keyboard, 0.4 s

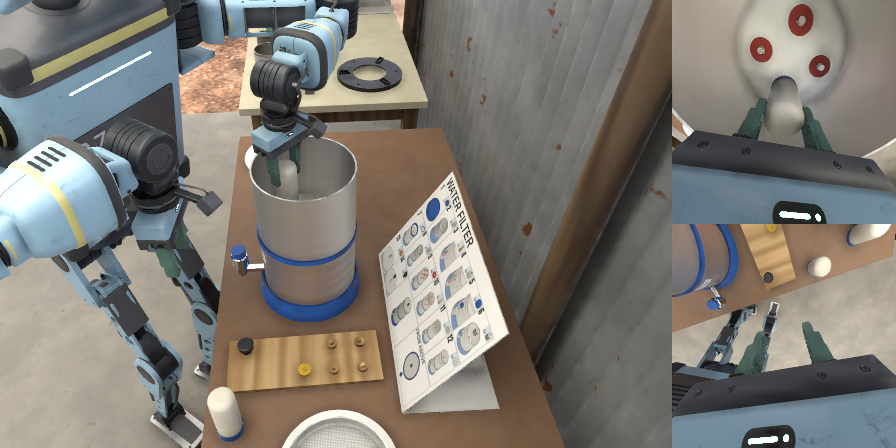R -261 603 553, 0 100 1, -3 1 -100, 50. L -111 655 831, 1 100 0, -65 1 -76, 47. Base. Camera 962, -1 69 72, 100 1 0

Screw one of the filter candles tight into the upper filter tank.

L> s1 e31 x10
